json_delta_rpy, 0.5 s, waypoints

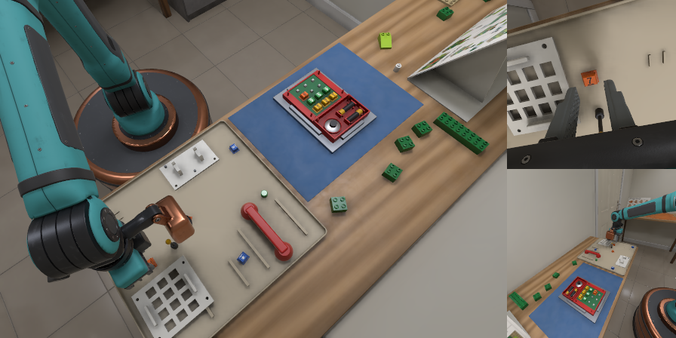R 605 -351 54, 0 0 -100, -96 27 0, 30. Camera 846 -274 646, -27 33 -91, 81 59 -3

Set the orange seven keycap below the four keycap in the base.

{"arm": {"position": {"x": 1.9, "y": -0.8, "z": -30.7}}}
